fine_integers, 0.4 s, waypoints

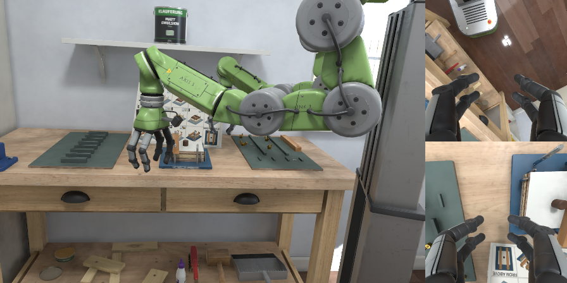R 430 -410 998, 2 1 -100, 93 37 2, 41, tips 18 -29 146, 18 28 146, -18 28 147, -18 -29 147. L 482 127 1024, 0 -1 -100, 25 97 -1, 60, tips 18 38 147, 18 -38 147, -18 -38 146, -18 38 146. Base. Camera 107 893 1323, 26 -93 -27, -96 -28 6
42971,-40953,99834,17507,25965,209,4092,1833,-2860,14642,1842,2833,14638,-1842,2850,14673,-1842,-2894,14663,48244,12665,102402,3930,31137,-118,5955,1836,3803,14671,1842,-3752,14664,-1842,-3797,14636,-1842,3779,14630,0,0,0

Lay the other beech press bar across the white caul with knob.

32754,-51620,98988,17399,26068,29,4081,1833,-2827,14566,1842,2865,14645,-1842,2839,14680,-1842,-2959,14689,48172,12640,102388,3929,31134,-99,6003,1836,3798,14675,1842,-3768,14625,-1842,-3797,14596,-1842,3795,14608,0,-5,-3
